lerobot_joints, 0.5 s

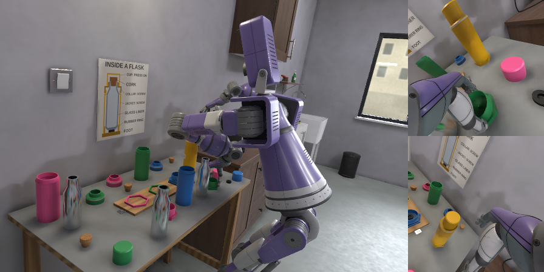R joints 120 78 -78 129 -101 71 -143, 446 -240 295, 0 0 -100, 96 29 0, 96, tips 15 -11 123, 24 105 124, 6 106 125, -10 40 66. L joints 103 0 -124 126 32 -99 137, 296 -54 31, 0 -1 -100, -100 0 0, 63, tips 15 -8 125, 23 -86 126, 6 -85 125, -10 -40 66. Torso joints 432. Base. Camera -246 1052 571, 47 -85 -24, -85 -51 13
{"right_j1.pos": 119.7, "right_j2.pos": 77.6, "right_j3.pos": -78.2, "right_j4.pos": 129.2, "right_j5.pos": -101.0, "right_j6.pos": 71.4, "right_j7.pos": -142.9, "right_grip.pos": 100, "right_thumb_x.pos": 15.0, "right_thumb_y.pos": -11.3, "right_thumb_z.pos": 123.0, "right_index_x.pos": 24.0, "right_index_y.pos": 105.4, "right_index_z.pos": 124.4, "right_middle_x.pos": 6.1, "right_middle_y.pos": 105.5, "right_middle_z.pos": 125.3, "right_ring_x.pos": -9.7, "right_ring_y.pos": 40.4, "right_ring_z.pos": 66.0, "left_j1.pos": 102.7, "left_j2.pos": 0.2, "left_j3.pos": -123.9, "left_j4.pos": 126.0, "left_j5.pos": 32.5, "left_j6.pos": -99.0, "left_j7.pos": 137.4, "left_grip.pos": 66, "left_thumb_x.pos": 15.2, "left_thumb_y.pos": -7.7, "left_thumb_z.pos": 124.7, "left_index_x.pos": 23.3, "left_index_y.pos": -86.3, "left_index_z.pos": 125.6, "left_middle_x.pos": 5.9, "left_middle_y.pos": -85.0, "left_middle_z.pos": 125.4, "left_ring_x.pos": -9.8, "left_ring_y.pos": -40.2, "left_ring_z.pos": 66.2, "t1.pos": 432.3, "forward.pos": 0.0, "left.pos": 0.0, "turn_left.pos": 0.0}

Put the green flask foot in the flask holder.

{"right_j1.pos": 119.7, "right_j2.pos": 77.6, "right_j3.pos": -78.3, "right_j4.pos": 129.2, "right_j5.pos": -101.0, "right_j6.pos": 71.4, "right_j7.pos": -142.9, "right_grip.pos": 100, "right_thumb_x.pos": 14.9, "right_thumb_y.pos": -12.0, "right_thumb_z.pos": 123.1, "right_index_x.pos": 23.6, "right_index_y.pos": 105.5, "right_index_z.pos": 124.3, "right_middle_x.pos": 6.1, "right_middle_y.pos": 105.3, "right_middle_z.pos": 125.3, "right_ring_x.pos": -9.8, "right_ring_y.pos": 40.4, "right_ring_z.pos": 65.9, "left_j1.pos": 102.8, "left_j2.pos": 0.2, "left_j3.pos": -123.9, "left_j4.pos": 126.1, "left_j5.pos": 32.5, "left_j6.pos": -99.0, "left_j7.pos": 137.5, "left_grip.pos": 46, "left_thumb_x.pos": 16.1, "left_thumb_y.pos": -27.0, "left_thumb_z.pos": 122.6, "left_index_x.pos": 23.4, "left_index_y.pos": -76.6, "left_index_z.pos": 124.6, "left_middle_x.pos": 6.4, "left_middle_y.pos": -75.0, "left_middle_z.pos": 123.5, "left_ring_x.pos": -9.8, "left_ring_y.pos": -40.2, "left_ring_z.pos": 63.2, "t1.pos": 432.3, "forward.pos": 0.0, "left.pos": 0.0, "turn_left.pos": 0.0}
